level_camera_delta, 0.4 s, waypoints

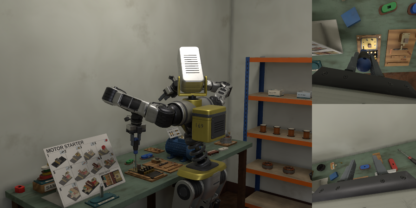R 47 293 2268, -59 62 52, 66 0 75, 50. L -127 523 1961, -6 99 8, 83 1 56, 32. Base. Camera 717, 0 14 99, 100 0 0

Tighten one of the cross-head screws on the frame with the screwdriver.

R500500500 L500500499501392500491 B500500500
